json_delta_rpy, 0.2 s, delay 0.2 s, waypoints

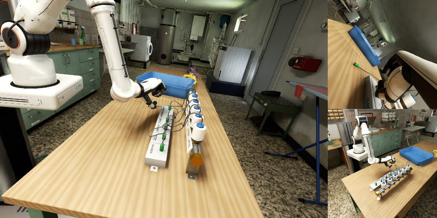R 605 96 96, 58 38 -72, 20 79 58, 15, tips 24 41 154, 24 93 157, 9 62 105, -14 57 94, -30 55 84. Base. Camera 538 -714 421, 12 90 -42, 99 -7 12

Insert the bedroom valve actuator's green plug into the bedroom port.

{"arm": {"position": {"x": -2.4, "y": 58.7, "z": -8.7}, "rotation": {"roll": 5.2, "pitch": 19.4, "yaw": 21.2}, "thumb": {"thumb_x": -0.3, "thumb_y": -0.6, "thumb_z": 0.6}, "index": {"index_x": -0.3, "index_y": 0.8, "index_z": -0.1}, "middle": {"middle_x": 0.0, "middle_y": 0.1, "middle_z": 0.2}, "ring": {"ring_x": 0.0, "ring_y": 0.2, "ring_z": -0.2}, "little": {"little_x": 0.3, "little_y": -0.1, "little_z": 0.0}}, "base": {"forward": 0.4, "left": -0.1, "turn_left": 0.0}}
